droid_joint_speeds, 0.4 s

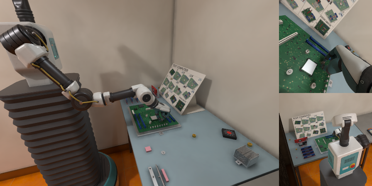R joints 27 6 69 8 -56 -4, 602 -278 41, 4 0 -100, 100 2 4, 1, tips 16 34 124, 16 57 125, 7 44 67, -10 41 60, -22 41 54. Torso joints 424. Base. Camera 299 -863 510, 25 88 -41, 95 -30 -6

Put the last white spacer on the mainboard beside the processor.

[0.00, 0.00, -0.02, 0.00, 0.02, 0.00, 1.00, 0.000, 0.000, 0.000, 0.000, 0.000, 0.000, 0.000, 0.000, 0.000, 0.000, 0.000, 0.000, 0.000, 0.000, 0.000, 0.000, 0.000, 0.000, 0.000]
